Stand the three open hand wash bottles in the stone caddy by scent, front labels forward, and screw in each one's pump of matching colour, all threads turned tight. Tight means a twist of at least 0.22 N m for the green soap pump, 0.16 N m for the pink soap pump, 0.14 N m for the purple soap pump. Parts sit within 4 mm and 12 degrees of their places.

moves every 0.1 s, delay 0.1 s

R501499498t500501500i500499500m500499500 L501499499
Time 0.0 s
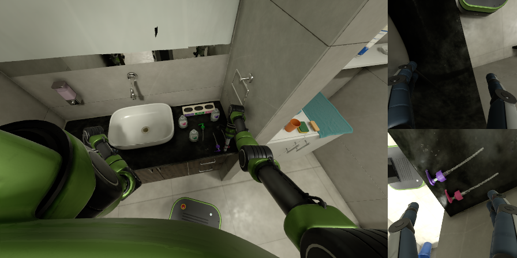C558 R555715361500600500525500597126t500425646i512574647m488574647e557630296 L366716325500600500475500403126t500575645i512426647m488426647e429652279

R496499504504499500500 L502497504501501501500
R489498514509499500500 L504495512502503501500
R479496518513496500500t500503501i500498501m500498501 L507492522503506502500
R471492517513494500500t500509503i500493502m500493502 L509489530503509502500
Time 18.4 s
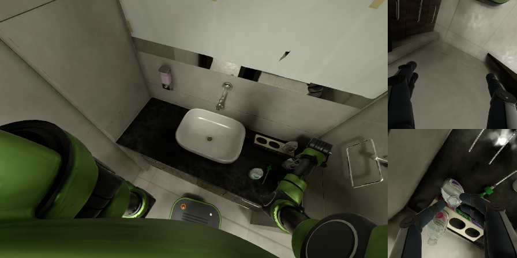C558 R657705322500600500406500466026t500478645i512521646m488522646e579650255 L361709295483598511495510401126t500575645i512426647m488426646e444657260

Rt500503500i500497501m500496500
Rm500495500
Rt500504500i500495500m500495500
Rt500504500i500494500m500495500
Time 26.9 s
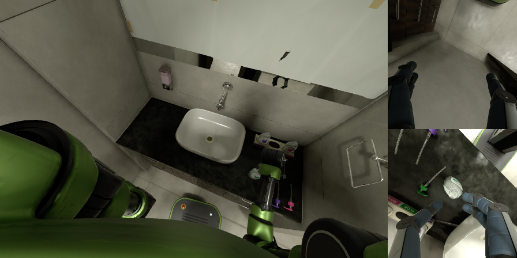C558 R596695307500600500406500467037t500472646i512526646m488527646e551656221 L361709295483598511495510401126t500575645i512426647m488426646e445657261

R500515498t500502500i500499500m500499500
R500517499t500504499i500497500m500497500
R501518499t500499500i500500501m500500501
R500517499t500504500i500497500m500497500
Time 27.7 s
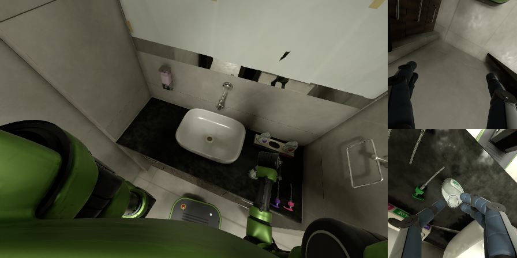C558 R596705307500600500406500467028t500478645i512522646m488523646e551656220 L361709295483598511495510401126t500575645i512426647m488426646e445657261

Rm500501500
Rt500503501i500497501m500495500
Ri500496501m500494500
Rt500504500i500495500m500495500
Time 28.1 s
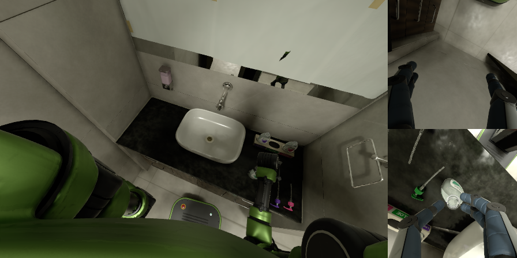C558 R596706307500600500406500467028t500477645i512522646m488522647e551656220 L361709295483598511495510401126t500575645i512426647m488426646e445657261

Rt500505500i500494500m500495500
Rt500502499i500498499m500498499
Rt500505499i500496499m500496499
Rt500501500i500498500m500499500
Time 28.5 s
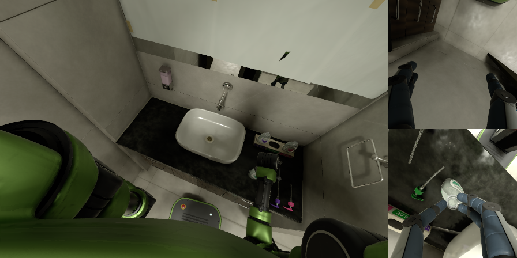C558 R596705307500600500406500467018t500482645i512517647m488516647e551656220 L361709295483598511495510401126t500575645i512426647m488426646e445657261

Rt500504499i500496499m500497499
Rt500506498i500494498m500495498
hold
Rt500506498i500494498
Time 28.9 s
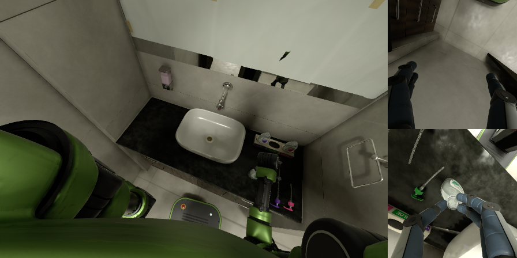C558 R596705307500600500406500467015t500483645i512516647m488515646e551656220 L361709295483598511495510401126t500575645i512426647m488426646e445657261

Rt500506498m500495499
Rt500507498
Ri500494498
R501498499i500493498m500495498
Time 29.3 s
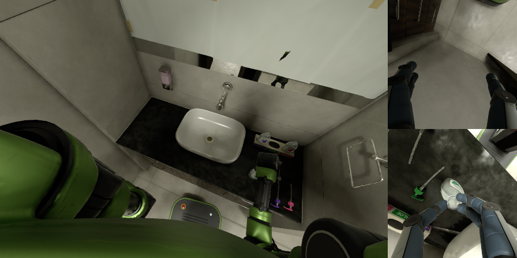C558 R596706307500600500406500467014t500484645i512516646m488514646e551656220 L361709295483598511495510401126t500575645i512426647m488426646e445657261

R501492499t500507497m500494498
R502485501
R505475504t500508497
R509469509
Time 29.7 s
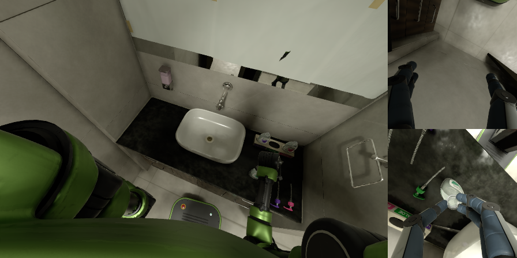C558 R596702307500600500406501467014t500484645i512516647m488514646e551656220 L361709295483598511495510401126t500575645i512426647m488426646e445657261

R516467517500499501500t500509497i500492497m500493498
R522470525i500491497
R529476532m500493497
R533483536
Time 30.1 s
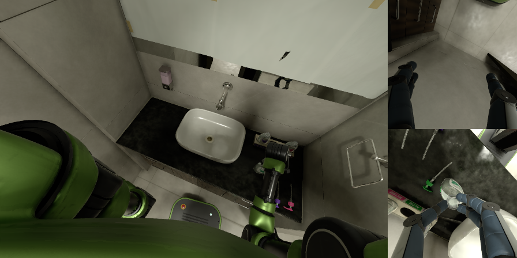C558 R602692314500600500406500466014t500484645i512516647m488514646e554657228 L361709295483598511495510401126t500575645i512426647m488426646e445657261

R535490538
R536494539500499499500
R537497539
R537499539
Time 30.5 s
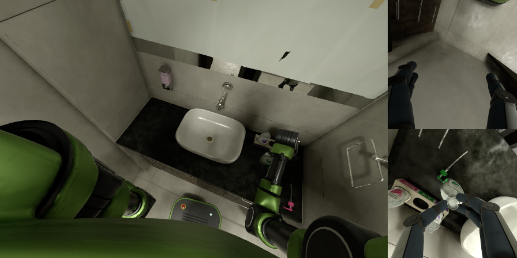C558 R615689327500600500406500465013t500484645i512515647m488514646e561655244 L361709295483598511495510401126t500575645i512426647m488426646e444657260

R537502540501499500500
R536504539
R536505539501498500500
R535506537
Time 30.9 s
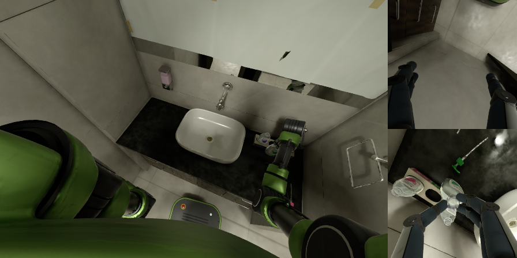C558 R628690341499600500407499464013t500484645i512515647m488514646e570651259 L361709295483598511495510401126t500575645i512426647m488426646e444657260

R533506535500498499500
R529506531500498499500
R524505525
R518504518
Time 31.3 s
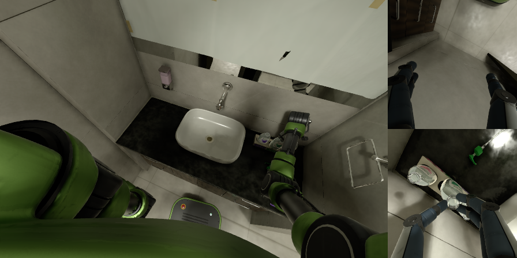C558 R639693354500600499407499462013t500484645i512515647m488514646e578644272 L361709294483598511495510401126t500575645i512426647m488426646e444656260

R510502510
hold
hold
R500499499501499500500
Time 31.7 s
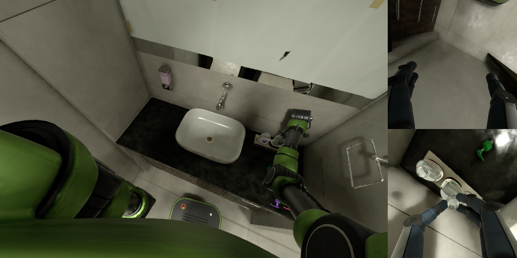C558 R643694357500600499408500462013t500484645i512515647m488514646e582640277 L361709294483598511495510401126t500575645i512426647m488426646e444656260

hold
R500499499
hold
R498502498500502500500
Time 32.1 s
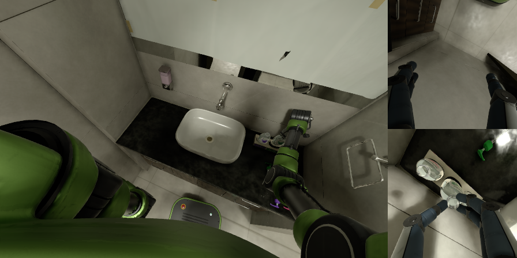C558 R643694358500600500408500461013t500484645i512515647m488514646e582640276 L361709294483598511495510401126t500575645i512426647m488426646e444657260

R497506498500503500500
R497510498500503500500
R498513499500503500500
R499515499
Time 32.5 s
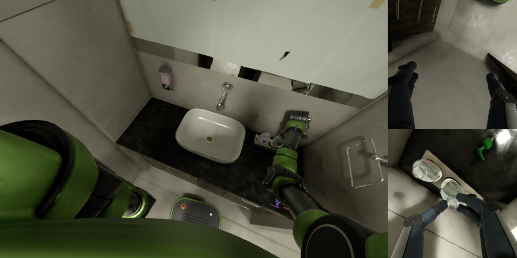C558 R642696357500600500407500464013t500484645i512515647m488514646e582640276 L361709294483598511495510401126t500575645i512426647m488426646e444656260

R500516499
R500514499
R500512499
R500507499
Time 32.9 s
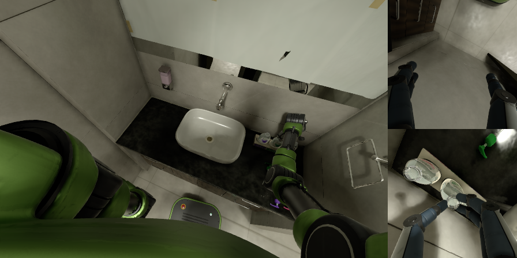C558 R642702357500600500406500465013t500484645i512515647m488514646e582640277 L361709294483598511495510401126t500575645i512426647m488426646e444656260

hold
hold
hold
Rt500504498i500495498m500497499
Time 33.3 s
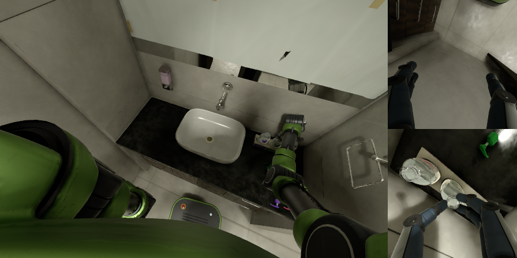C558 R642703358500600500406500465013t500484645i512515647m488514646e582640277 L361709294483598511495510401126t500575645i512426647m488426646e444657260

R499499498t500499500i500499500m500499500
R498499498t500499500i500502500m500501500
R497498498t500498500i500503500m500503500
R498492498t500497500i500504500m500504500
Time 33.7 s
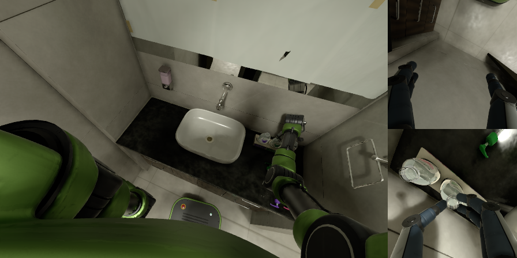C558 R642703357500600500406500465017t500482645i512517647m488515646e582640277 L361709294483598511495510401126t500575645i512426647m488426646e444657260

R499483497t500492500i500509500m500509500
R500474491501501500500t500488500i500511500m500512500
R500469483501503499500t500496500i500504500m500505500
R499470471502506499500t500495501i500505500m500506501
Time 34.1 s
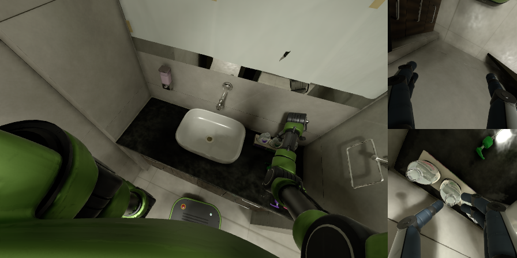C558 R641697356500600500406500466035t500473645i512526647m488525646e581641275 L361709294483598511495510401126t500575645i512426647m488426646e444656260

R499477460502509499500
R499489449503512499500t500498500
R499501443503513498500t500499500m500502500
R499511440503513498500
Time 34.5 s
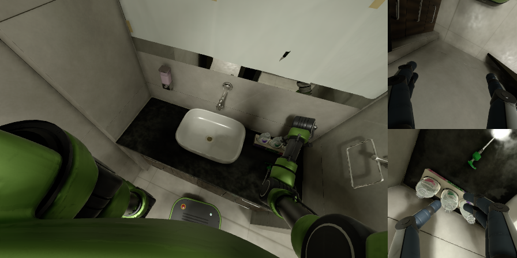C558 R641690342502600504403503477041t500470646i512529647m488528647e577647266 L361709294483598511495510401126t500575645i512426647m488426646e444657260

R499517440503513498500
R499520441503513498500
R499523442503513498500
R499524442503513498500
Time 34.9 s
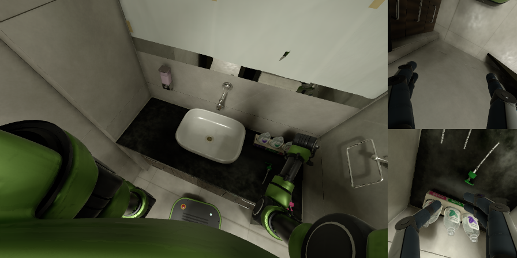C558 R641696322505600507400506492042t500470646i512529647m488529647e569653250 L361709295483598511495510401126t500575645i512426647m488426646e444657261

R499525442503513498500
R498525442503513498500
R498526443503513498500
R499526443503513498500
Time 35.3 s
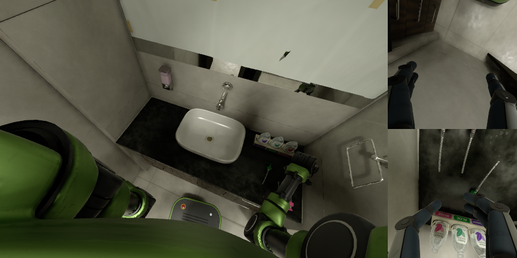C558 R640705302509599510401508509042t500470646i512529647m488529647e560656236 L361709295483598511495510401126t500575645i512426647m488426646e445657261

R499526444503513497500
R500526444503513497500
R500526445503512497500
R500524448503512497500
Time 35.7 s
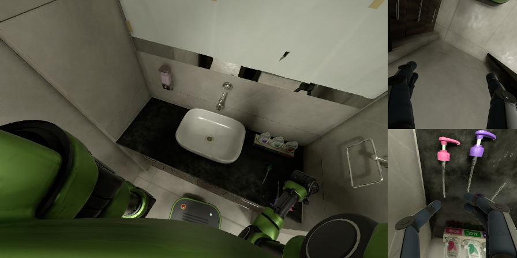C558 R640715282514598513404510525042t500470646i512529647m488529647e549656227 L361709295483598511495510401126t500575645i512426647m488426646e445657261

R500522452503511497500
R500518461503509498500
R500514470502507499500
R501507482501504499500
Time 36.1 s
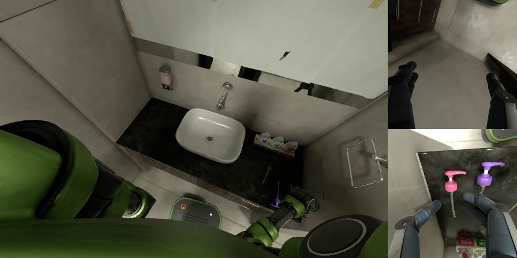C558 R640722267518597515408512537042t500470646i512529647m488529647e541655223 L361709295483598511495510401126t500575645i512426647m488426646e445657261

hold
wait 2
R500500500
R500501500t500501500i500499500m500499500
R500506499
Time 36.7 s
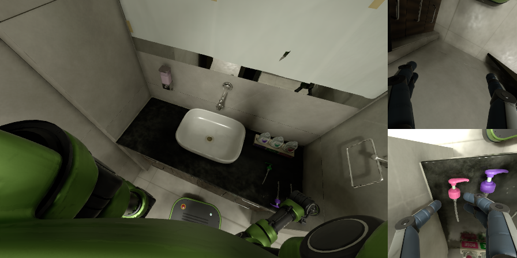C558 R640723264519597515409512539042t500470646i512529647m488529647e539655223 L361709295483598511495510401126t500575645i512426647m488426646e445657261

R500512499500501500500
R500518499t500504499i500497499m500497499
R500522499t500502500i500498500m500498500
R500521499t500504499i500497499m500497499
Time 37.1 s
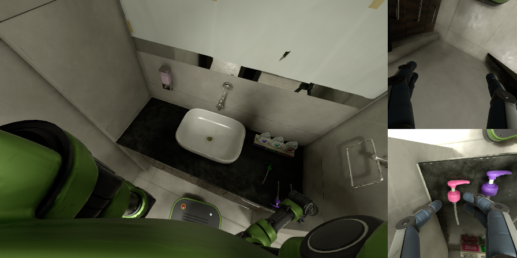C558 R640727264519597514409512540039t500471646i512528647m488528647e539655223 L361709295483598511495510401126t500575645i512426647m488426646e445657261

R500517499t500500501i500501500m500500501
R500510499t500499500i500499500m500499500
Rt500499500
hold
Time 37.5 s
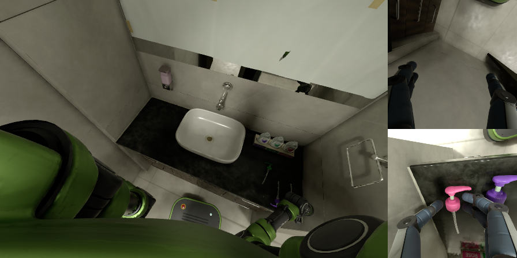C558 R640733263519597514409512540036t500473646i512526646m488526647e541655224 L361709295483598511495510401126t500575645i512426647m488426646e445657261

Rt500504500i500497500m500496500
Rt500505500i500496500m500495500
Ri500496500m500495500
Rt500505500i500496500m500495500
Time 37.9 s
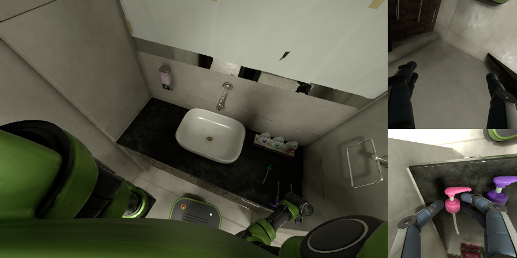C558 R640733263519597514409512540031t500476645i512524646m488523647e541655224 L361709295483598511495510401126t500575645i512426647m488426646e445657261

Rt500505500i500496500m500495500
Rt500499500i500496500m500500499
Rt500503499i500499500m500496499
Rt500507498i500497499m500493498
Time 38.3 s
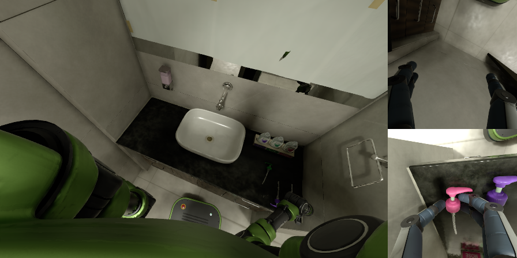C558 R640733263519597514409512540025t500478646i512519646m488521647e541655224 L361709295483598511495510401126t500575645i512426647m488426646e445657261

Rt500511496i500495498m500491497
Rm500490497
Rt500510497i500495499m500488497
Rt500508498
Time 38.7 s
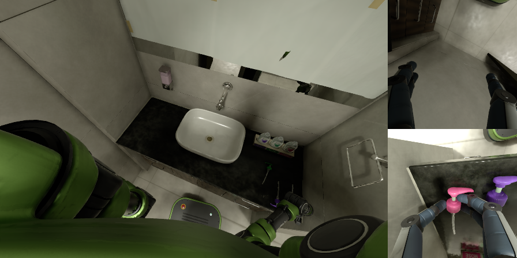C558 R640733263519597514409512540020t500481644i512516645m488522647e541655224 L361709295483598511495510401126t500575645i512426647m488426646e445657261

Ri500496499m500487496
hold
hold
hold
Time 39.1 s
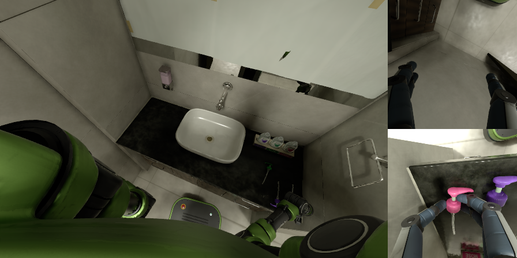C558 R640733263519597514409512540020t500481645i512515645m488521647e541655224 L361709295483598511495510401126t500575645i512426647m488426646e445657261

R501500500
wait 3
R500493500
R500484501501501500500
R498473504503504501500
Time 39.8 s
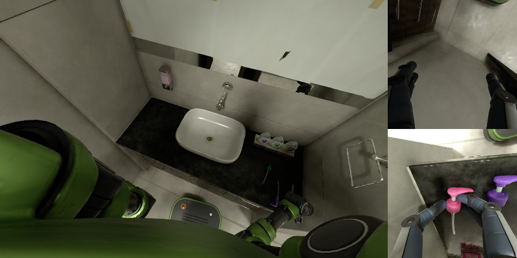C558 R640733264519597514409512540020t500481645i512515645m488521647e541655224 L361709295483598511495510401126t500575645i512426647m488426646e445657261

R497464508507508502500
R495458515513515505500
R494456522518521507500
R495459529523526509500
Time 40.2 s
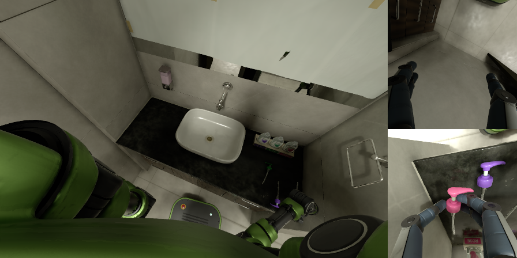C558 R639722266519596520413507549020t500481645i512515645m488521647e539655223 L361709295483598511495510401126t500575645i512426647m488426646e445657261

R495463533526529510500
R497468535528530512500
R497471536528531513500
R499474536528531514500
